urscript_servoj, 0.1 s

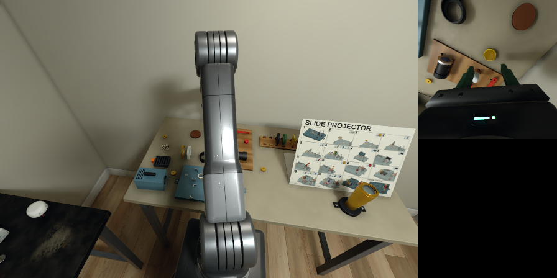R joints -14 55 69 0 58 67, 652 80 113, -2 -1 -100, 80 60 -2, 62. Torso joints 526. Base. Camera -87 15 751, 70 12 -70, 17 -99 0
servoj([-0.2453, 0.9524, 1.1987, -0.0050, 1.0058, 1.1777])
rq_move(112)
set_torso([0.526])
set_base([0.000, 0.000, 0.0000])

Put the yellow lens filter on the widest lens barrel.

servoj([-0.2544, 1.0147, 1.1873, 0.0047, 0.9489, 1.1323])
set_base([0.000, 0.000, -0.0001])
